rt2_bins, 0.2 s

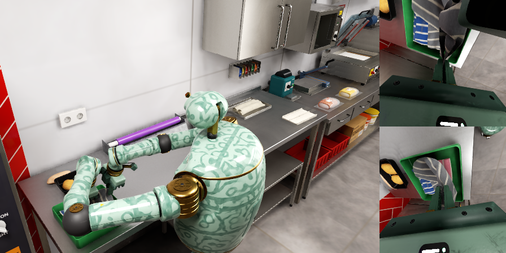R 442 93 195, 31 1 -95, -87 40 -28, 8. L 493 199 196, 29 -2 -96, -88 40 -27, 4. Base. Camera -272 945 1105, 33 -81 -48, -92 -39 3

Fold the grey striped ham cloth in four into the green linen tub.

0 123 131 121 130 130 127 244 123 131 121 130 131 128 241 128 128 128
